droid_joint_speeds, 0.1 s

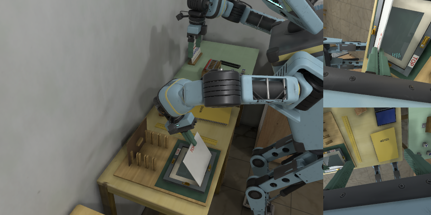R joints 129 8 -76 78 -81 108 -107, 502 2 1097, 0 0 -100, 0 -100 0, 110. L joints -38 135 36 99 126 -82 121, 391 342 863, -57 2 -82, 82 0 -57, 1. Torso joints 399. Base. Camera 228 1082 1588, 30 -75 -59, -93 -37 0

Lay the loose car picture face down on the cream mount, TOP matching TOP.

[0.00, 0.01, 0.00, 0.01, 0.00, 0.00, 0.00, 0.00, 0.00, 0.01, 0.00, 0.00, 0.00, 0.00, 0.00, 1.00, 0.000, 0.000, 0.000, 0.00]
